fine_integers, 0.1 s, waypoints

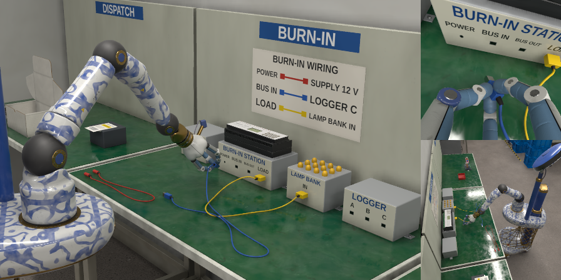R 612 353 879, 68 26 -68, 17 -97 -20, 5, tips 0 -6 145, 12 5 146, -11 5 146. Base. Camera 77 -1483 1572, 26 92 -30, 96 -27 0
61179,35296,87945,-26731,-1148,-11005,485,0,-597,14458,1185,539,14575,-1120,504,14567,0,0,0

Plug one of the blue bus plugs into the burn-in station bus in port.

63757,36752,86921,-25886,-399,-17277,311,0,459,13866,-1208,-374,13076,1175,-307,13168,35,13,8
